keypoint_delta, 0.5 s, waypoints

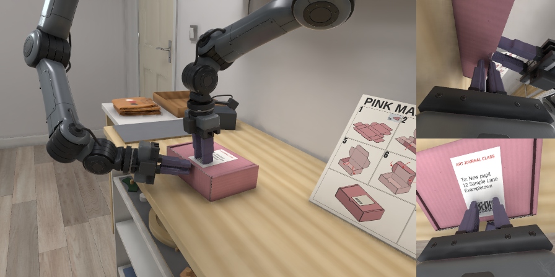R 7 323 760, 10 99 6, 55 0 -84, 30. L -39 342 723, 97 16 18, 15 -98 10, 10. Base. Camera 402, 2 34 94, 100 -6 0

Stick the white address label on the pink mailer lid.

R509474492495501502497502493 L475491491503469502495529496 B500500500
